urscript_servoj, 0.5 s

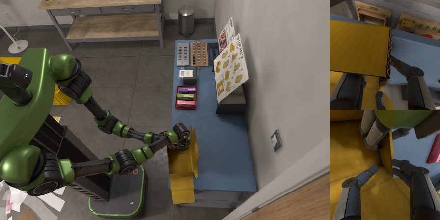R joints -33 39 55 -14 -99 -61, 601 135 889, 2 42 -91, -5 91 42, 28, tips 0 -23 146, 12 22 146, -12 22 146. L joints -20 2 93 -44 -90 -56, 551 156 826, 46 0 -89, -10 99 -5, 3, tips 0 11 142, 12 -9 144, -12 -9 145. Torso joints 667. Base. Camera 620 -424 2155, -10 54 -83, 100 4 -9
servoj([-0.5685, 0.6725, 0.9576, -0.2527, -1.7324, -1.0603]) # right
rq_move(198) # right
set_thumb([0.000, -0.023, 0.146]) # right
set_index([0.012, 0.022, 0.146]) # right
set_middle([-0.012, 0.022, 0.146]) # right
servoj([-0.3445, 0.0404, 1.6216, -0.7695, -1.5794, -0.9829]) # left
rq_move(249) # left
set_thumb([0.000, 0.011, 0.142]) # left
set_index([0.012, -0.009, 0.144]) # left
set_middle([-0.012, -0.009, 0.145]) # left
set_torso([0.667])
set_base([0.000, 0.000, 0.0000])

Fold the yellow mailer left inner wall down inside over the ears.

servoj([-0.5655, 0.6707, 0.9351, -0.2519, -1.7089, -1.0575]) # right
servoj([-0.3418, 0.0415, 1.6154, -0.7682, -1.5769, -0.9820]) # left
rq_move(255) # left
set_thumb([0.000, -0.008, 0.132]) # left
set_index([0.012, 0.009, 0.136]) # left
set_middle([-0.012, 0.008, 0.137]) # left
set_base([0.000, 0.000, -0.0002])
